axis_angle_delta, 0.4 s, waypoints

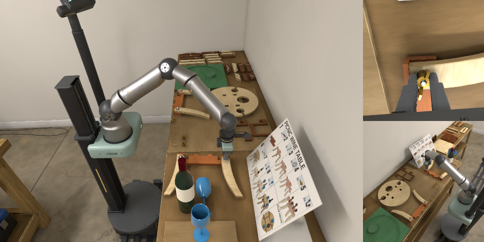R 618 -160 55, 0 4 -100, 0 -100 -4, 16. Base. Camera 501 -976 929, -8 78 -62, 100 4 -8

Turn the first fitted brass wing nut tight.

position: 0.0 -0.1 0.0; rotation: -0.05 0.03 -1.00 5.5; gripper: 0.0
base: 0.0 0.0 0.0
